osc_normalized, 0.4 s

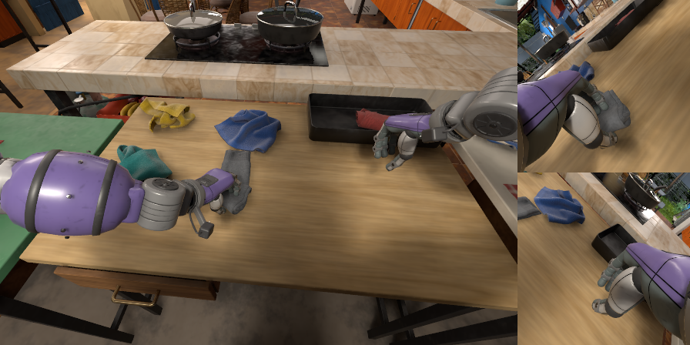R 517 -277 952, 0 0 -100, 98 20 0, 22, tips 15 28 124, 21 65 125, 4 65 125, -13 66 122. L 496 78 822, 20 -11 -97, -84 48 -23, 40, tips 15 -19 125, 21 -74 126, 4 -75 125, -13 -74 122. Base. Head 0 49. Camera 166 0 1305, 66 0 -75, 0 -100 0

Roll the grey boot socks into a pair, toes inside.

[0.000, 0.000, 0.000, 0.000, 0.000, 0.000, 0.53, 0.000, 0.000, 0.000, 0.000, 0.000, 0.000, 0.000, 0.000, 0.000, 0.000, 0.000, 0.000, 0.027, -0.012, -0.002, -0.048, -0.076, -0.001, 0.66, -0.001, -0.037, 0.000, 0.000, 0.049, 0.001, 0.000, 0.044, 0.000, 0.000, 0.050, 0.001, 0.000, 0.000, 0.000, 0.000, 0.000]
